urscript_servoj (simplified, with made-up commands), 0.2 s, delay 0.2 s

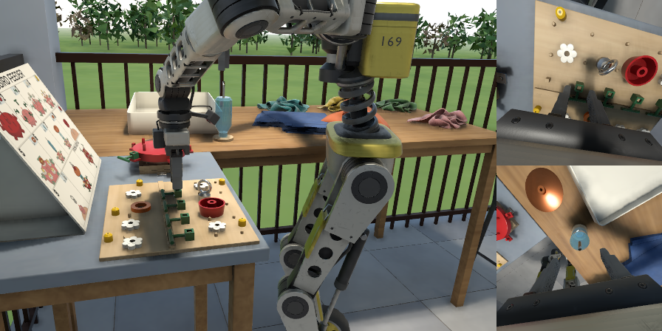R joints 129 61 -123 121 -74 82 -127, 368 -258 1047, 0 0 -100, 0 -100 0, 76. L joints 93 56 -123 110 -99 61 -103, 385 264 847, 0 0 -100, -36 93 0, 32. Torso joints 445. Base. Camera 157 1058 1163, 9 -94 -32, -99 -10 3
right: servoj([2.2432, 1.0688, -2.1546, 2.1051, -1.2957, 1.4376, -2.2164])
right: rq_move(79)
left: servoj([1.6308, 0.9828, -2.1512, 1.9258, -1.7345, 1.0632, -1.7972])
left: rq_move(181)
set_torso([0.445])
set_base([0.000, 0.000, 0.0000])

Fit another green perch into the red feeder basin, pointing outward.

left: servoj([1.5766, 0.9565, -2.1587, 1.8886, -1.7674, 1.0199, -1.7717])
set_base([0.000, 0.000, -0.0003])
